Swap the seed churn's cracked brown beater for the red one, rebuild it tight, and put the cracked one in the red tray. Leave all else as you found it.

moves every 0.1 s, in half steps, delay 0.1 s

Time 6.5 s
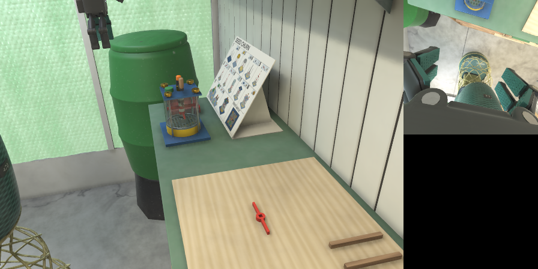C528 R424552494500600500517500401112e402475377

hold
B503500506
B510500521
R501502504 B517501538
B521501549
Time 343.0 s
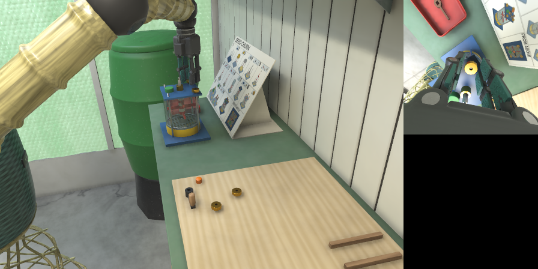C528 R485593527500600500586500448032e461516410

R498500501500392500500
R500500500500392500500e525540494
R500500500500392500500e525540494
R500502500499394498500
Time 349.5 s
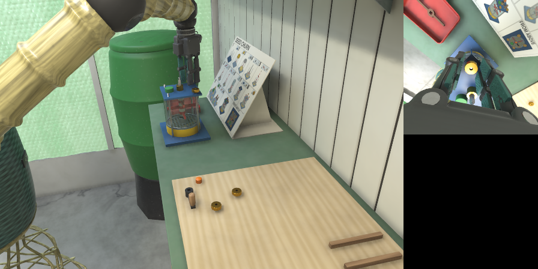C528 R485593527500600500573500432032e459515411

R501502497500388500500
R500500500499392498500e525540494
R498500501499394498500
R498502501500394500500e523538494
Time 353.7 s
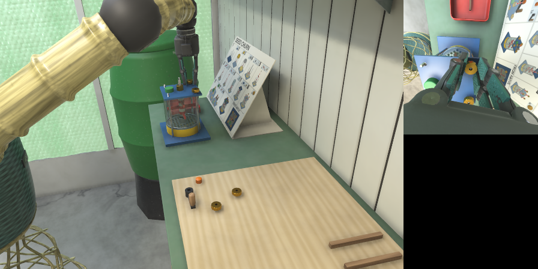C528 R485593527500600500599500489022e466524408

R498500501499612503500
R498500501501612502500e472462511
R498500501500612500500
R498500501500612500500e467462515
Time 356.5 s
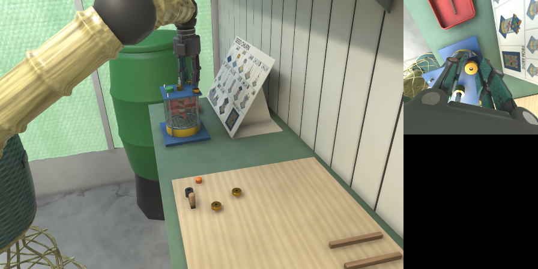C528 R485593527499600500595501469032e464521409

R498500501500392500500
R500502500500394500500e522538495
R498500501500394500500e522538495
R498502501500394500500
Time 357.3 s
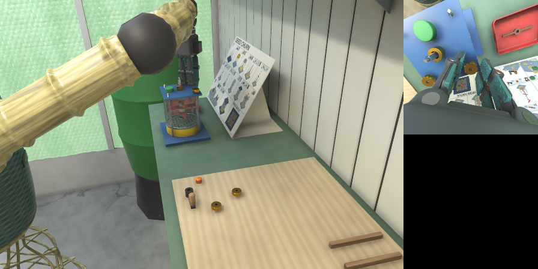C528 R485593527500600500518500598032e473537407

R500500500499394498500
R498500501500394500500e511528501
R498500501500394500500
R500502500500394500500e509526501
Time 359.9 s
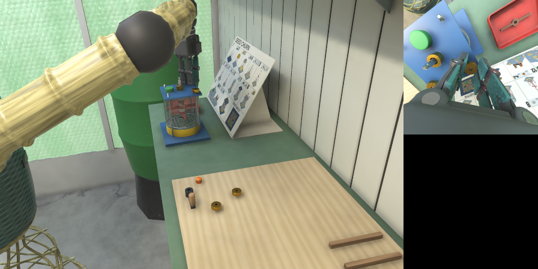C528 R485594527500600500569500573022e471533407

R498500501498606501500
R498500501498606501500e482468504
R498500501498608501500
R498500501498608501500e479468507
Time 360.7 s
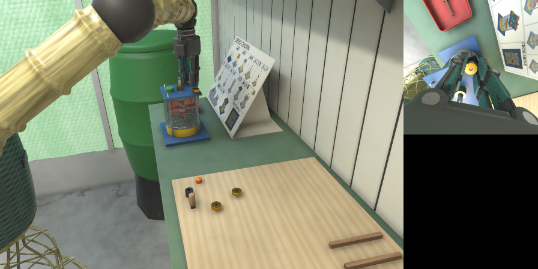C528 R485594527500600500586500450022e464520409

hold
hold
hold
hold
R498500501500512500500e500500500
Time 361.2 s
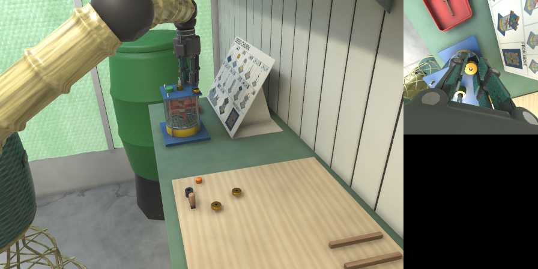C528 R485594527500600500589500454022e463519409

R498500501500526500500
R498500501501534502500
R498500501501536502500
R498500501500536500500e493492504
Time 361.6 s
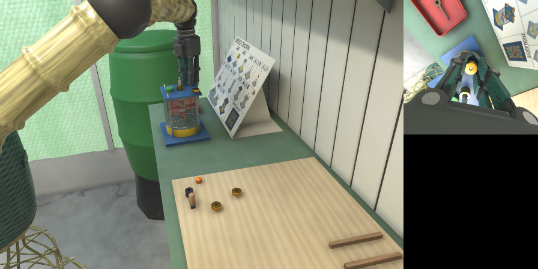C528 R485594527500600500578500438022e462518410

R498500501500532500500
R498500501501520502500
hold
hold
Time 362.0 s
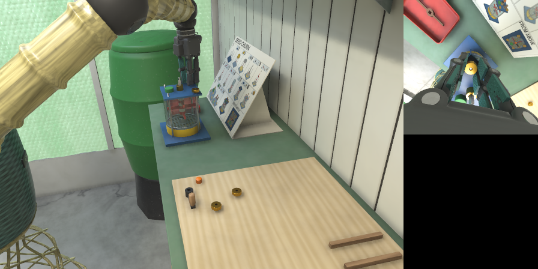C528 R485594527500600500565500424022e461516410

hold
hold
R498500501500512500500
R498500501500524500500
R498500501501528502500
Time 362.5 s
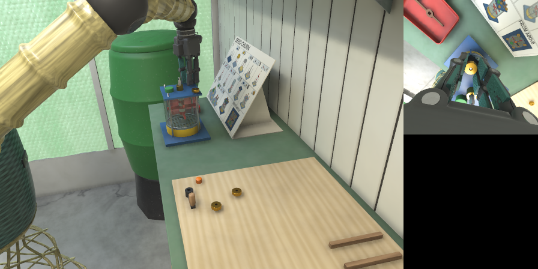C528 R485594527500600500563500422022e460516410

R498500501501526502500
R498500501500518500500
hold
hold
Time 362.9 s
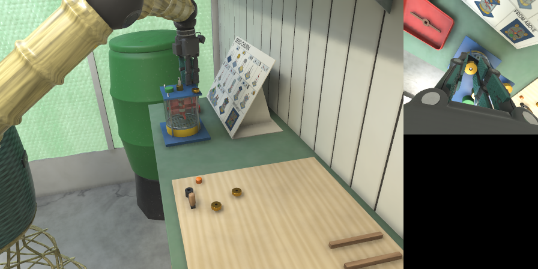C528 R485594527500600500549500413022e458514411

R498500501500512500500e502500499
R498500501501524502500
R498500501501530502500
R498500501500528500500
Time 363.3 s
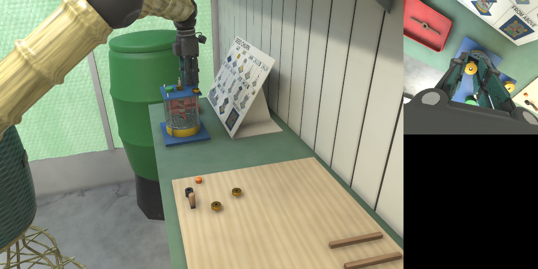C528 R485594527500600500539500408022e457512412

R498500501500518500500
hold
hold
R498498501501502502513
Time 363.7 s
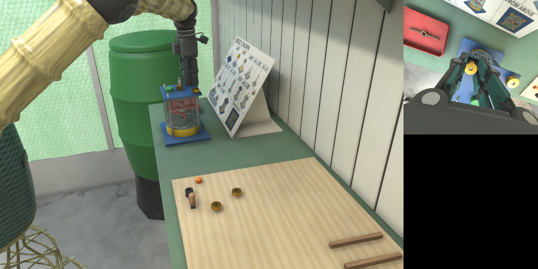C528 R485594527500600500530500404022e457511412

hold
hold
R500500500
R500498500
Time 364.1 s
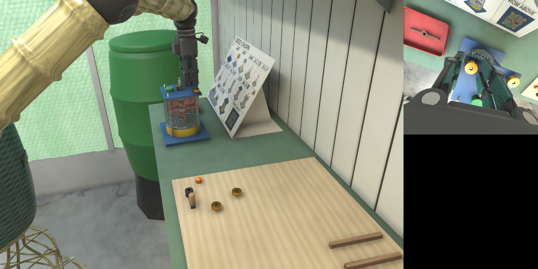C528 R485594527500600500529500404035e457511412

R500482500
R500462500e492490496
R495442497e489484493
R491434490e485476486
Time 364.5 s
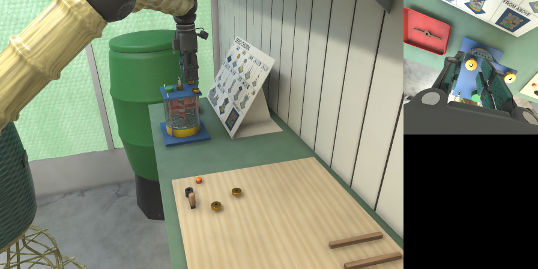C528 R485588527500600501529501404035e456510412

R473448475499502498500e484468470
R452472457500504500500
R436490441500506500500
R435498437e483462436
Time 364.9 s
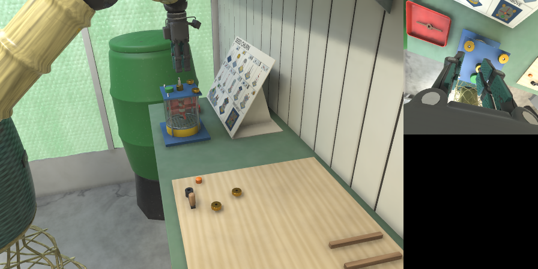C528 R477579520500600501527501404035e453504405

R446510451498504501500e493478452
R467522469499504503500
R485524486
R494516496
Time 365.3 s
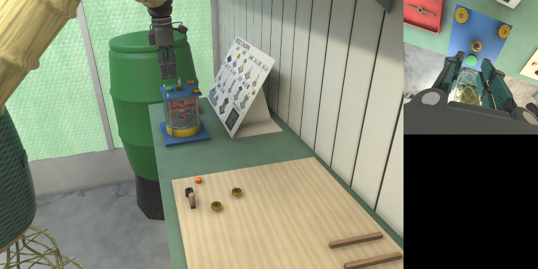C528 R467582511500600500524500403035e450498395

R497508499
hold
hold
hold
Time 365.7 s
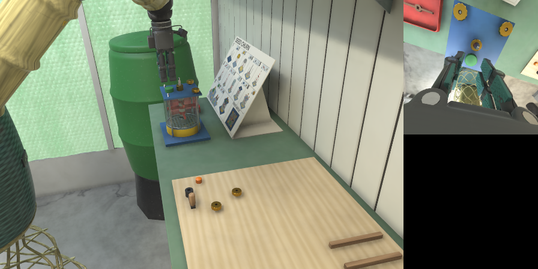C528 R467584511500600500524500403035e450498394

R499514503
R501532502499502498500
R500542500
R500540500e510514505
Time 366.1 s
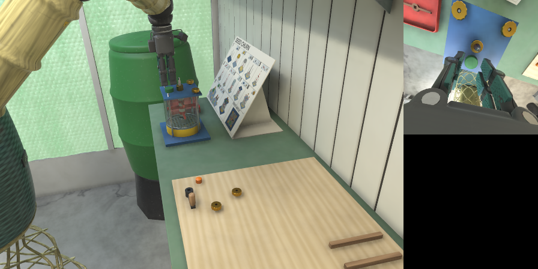C528 R467588511500600500523500403035e451499395

R500528500
R502516499
R500506500
hold
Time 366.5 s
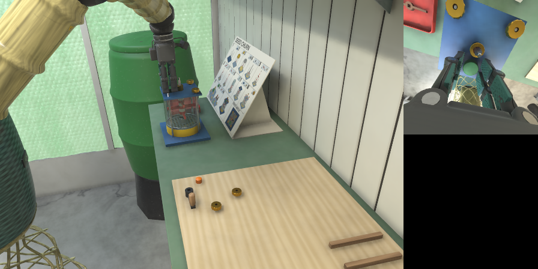C528 R467594511500600500523500403035e452501396

hold
R500500500500500500465
hold
hold
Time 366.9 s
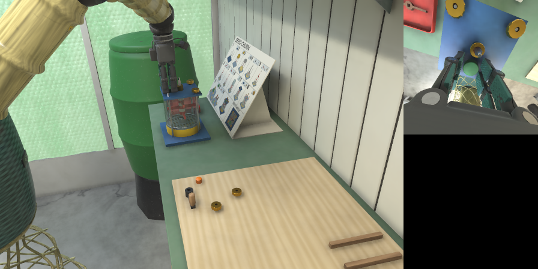C528 R467594511500600500523500403029e452501396

hold
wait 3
R498488501
R498476501
R498452501
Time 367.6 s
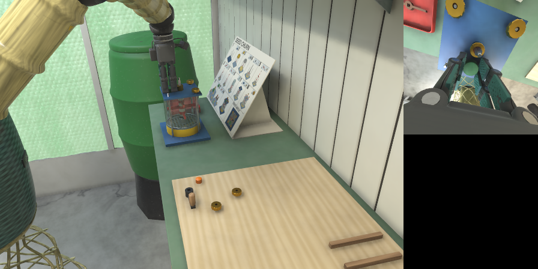C528 R467592511500600500523500403027e451500396

R500442500e491488490
R507442502e494492494
R520450504
R544468511
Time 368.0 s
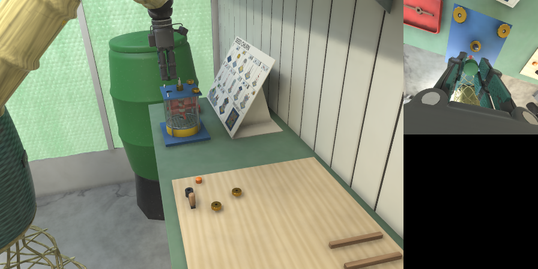C528 R469580511500600500523500403027e450498395

R567488518
R574504520e523530524
R564516515
R539536508
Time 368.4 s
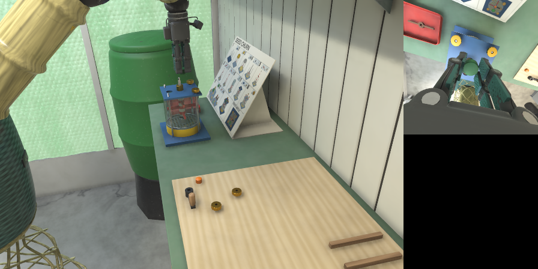C528 R482579514500600500523500403027e452502398

R516554505
R503556503e516520505
R500546500
R499530498
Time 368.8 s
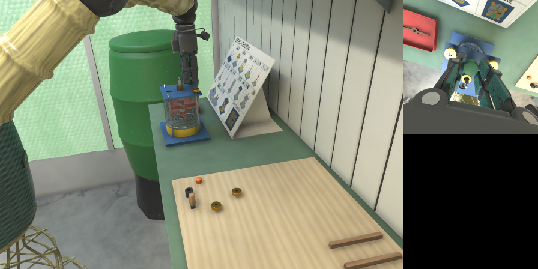C528 R486589515500600500523500403027e456506401

R497516499
R500506500
hold
R500500500
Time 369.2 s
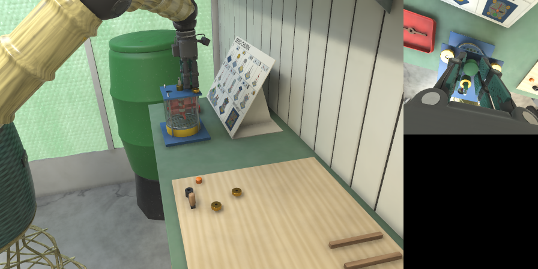C528 R486593515500600500523500403027e457508401

hold
hold
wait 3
R500500500500500500510
R500500500500500500508
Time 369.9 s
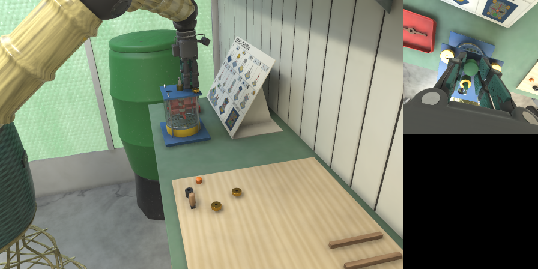C528 R486593515500600500523500403027e457508401

hold
hold
R500498500
R500484500
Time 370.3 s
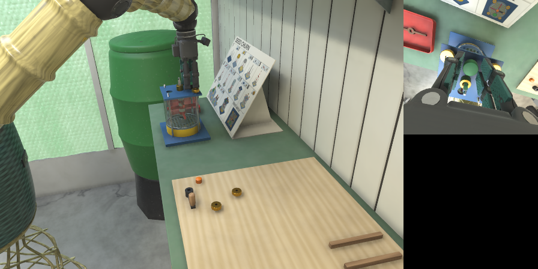C528 R486593515500600500523500403035e457508401

R500466500
R499446496
R501436489500498500500e491484484
R511450463500484500500e503492459
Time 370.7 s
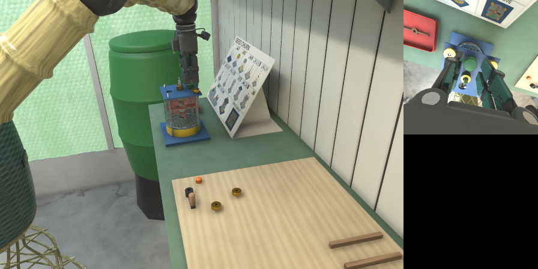C528 R486586515500600500523500403035e455505400

R522476434500468500500e515504432
R531492408500454500500e522514408
R533500394498446501500e525522397
R533506390498444501500e526526393
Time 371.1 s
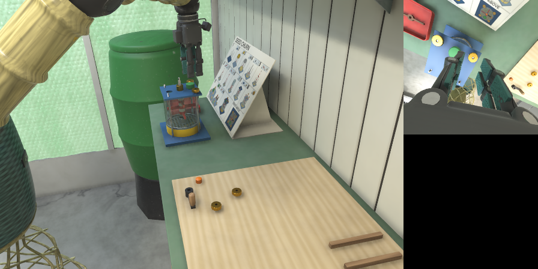C528 R490579502501600500543500410035e457505386

R534516392500444500500e524532393
R534528392498444501500e520540396
R533540394498442501500e518546401
R533548401498442501500e517552406
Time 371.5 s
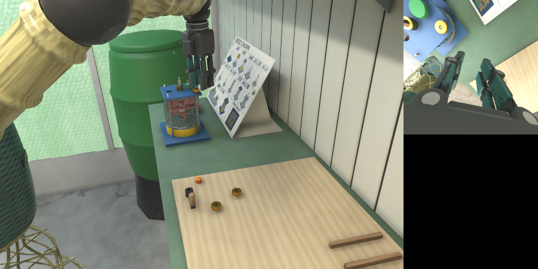C528 R498583475500600500580500440035e463515358

R529556404498444501500e515554411
R529558404500444500500e509554413
R529558404500444500500e505556414
R530556406499444498500e500556418
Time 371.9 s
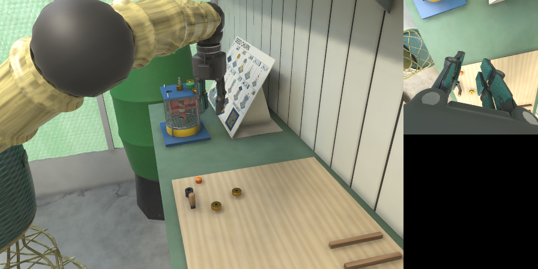C528 R503594457500600501596500473035e465524343

R530558406497444499500e497556421
R530558406498444501500e493556422
R529560404500444500500e489556423
R529560408500444500500e486554427
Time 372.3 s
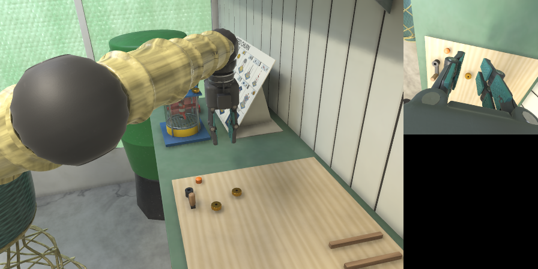C528 R510606436500600500599500515035e464536325

R524562414497446499500e485552435
R518560439497454499500
R510554467500466500500
R504538488500478500500
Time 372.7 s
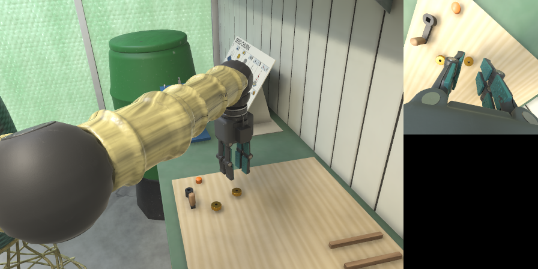C528 R515621418500600500584500554035e461549311

R499522498499488498500
R498510501
hold
R501500502500500500500
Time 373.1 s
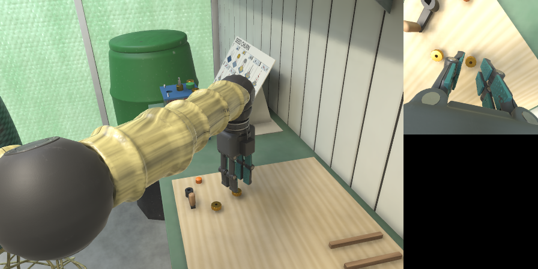C528 R516626417500600500579499561035e461550310

hold
hold
R498508501
R498520501
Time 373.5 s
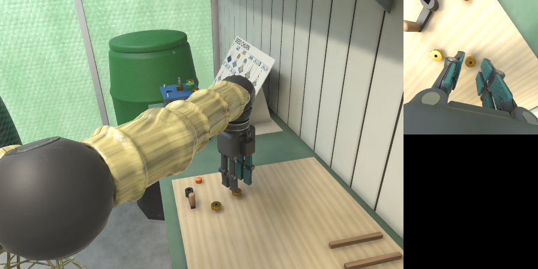C528 R516626417500600500579500561035e461550310

R500530500
R501530502e507516502
R499522503
R498512501
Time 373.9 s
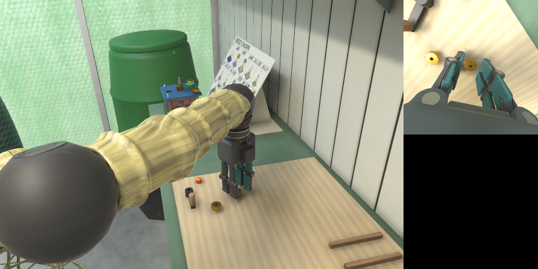C528 R516631417500600500579500561035e462552311

R498506501
hold
hold
R500498500500500500482
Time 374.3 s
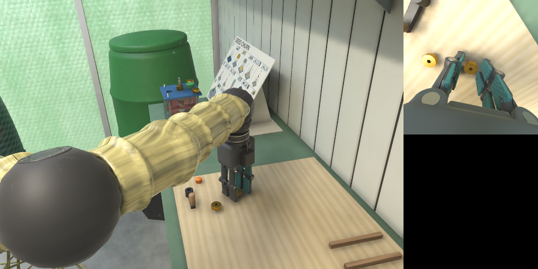C528 R516633417500600500579500561035e463553311

hold
hold
hold
hold
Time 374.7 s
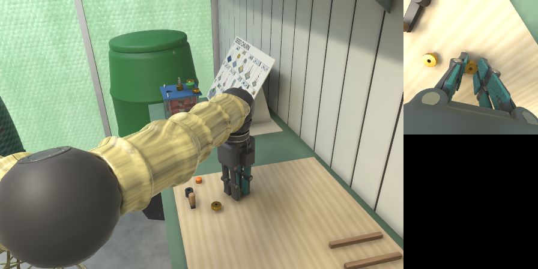C528 R516633417500600500579500561022e463553311

hold
R501500502500500500490
R501498502
R498484501500494500500
R498464501500484500500
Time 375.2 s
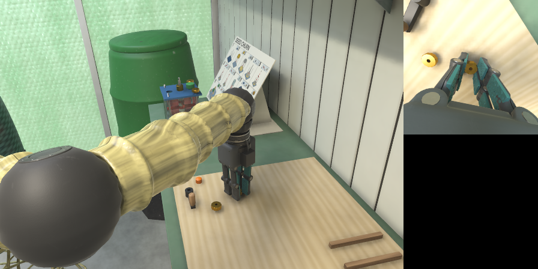C528 R516633417500600500579500561022e463553311

R493436511500472500500e494480502
R485414526498462501500e497472511
R475412551498454501500e506466530
R461424574500452500500e513464544
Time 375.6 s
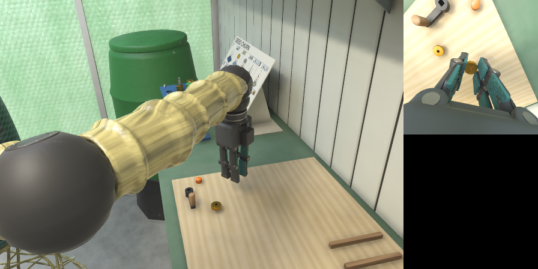C528 R514618420500600500563499578022e462549311

R455434587500450500500e519466557
R454438589500450500500e519466563
R454440591500450500500e518468568
R452440592500450500500e519472570
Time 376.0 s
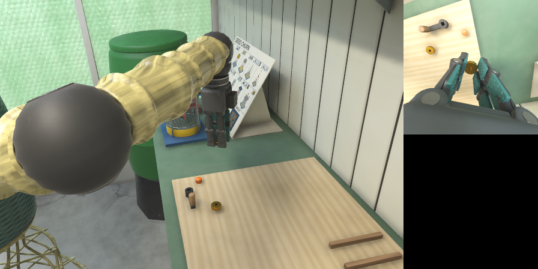C528 R505604439500600500530500595022e465541323

R452440592500452500500
R452440590501452502500
R452440590501450502500e512472576
R452440592500450500500e511476578
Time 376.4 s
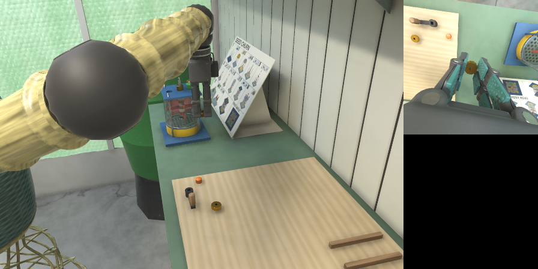C528 R493590461500600500489500599022e469532343

R451448594502450499500e511478583
R448456597502450499500e509482585
R447470600500452500500e509488592
R448482604500452500500e507492599
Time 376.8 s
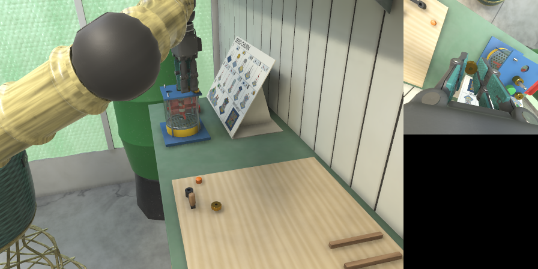C528 R484581479500600500457500590022e471529356

R447492606500450500500e505498599
R444496605502450499500e504502600
R444500605502450499500e502506601
R445500602503452501500e498508602
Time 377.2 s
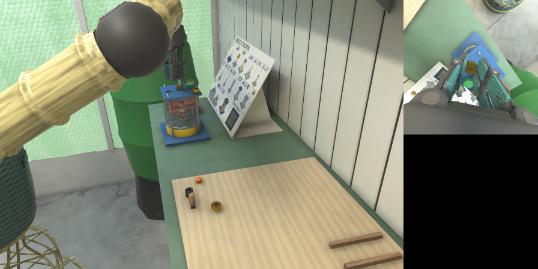C528 R472579501500600500427500569022e472528378

R452510592500456500500e497514592
R460518576502462499500
R474534549502468499500
R489544523502474499500
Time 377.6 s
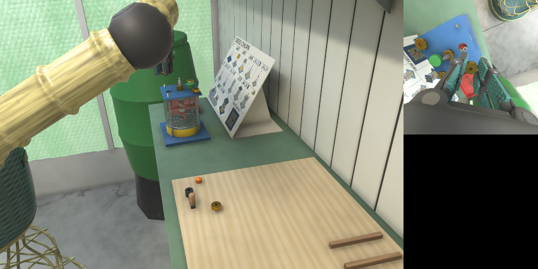C528 R463582520500600499409500542022e472530398

R497540505500482500500
R500526500501490502500
hold
R500502500
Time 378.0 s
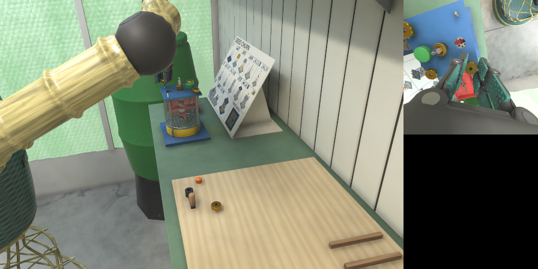C528 R462589522499600500405499531022e473534402

hold
hold
R498500501499498498500e503506501
R498502501499494498500
R499504503500488500500
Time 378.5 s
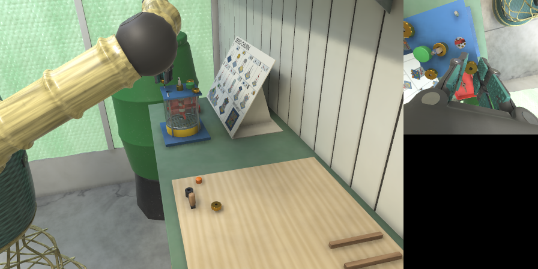C528 R462589522500600500405500531022e473535402

R499506503500490500500
R499508503
R498508501
R500510500
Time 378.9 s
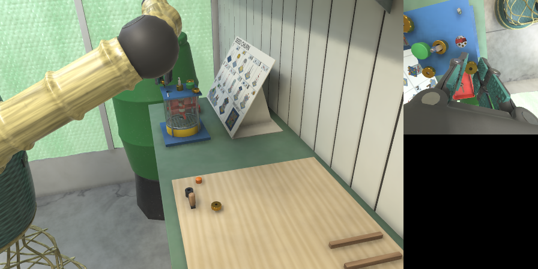C528 R462591522500600500403500525022e474536402

R500512500
R500510500
hold
hold
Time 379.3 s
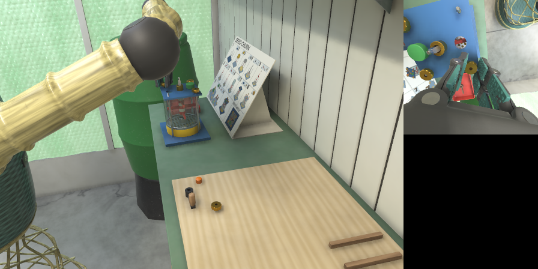C528 R462592522500600500403500525022e474537402

R498502501500544500500e495488497
R498502501500588500500
R498502501500606500500e483464499
R498502501500608500500
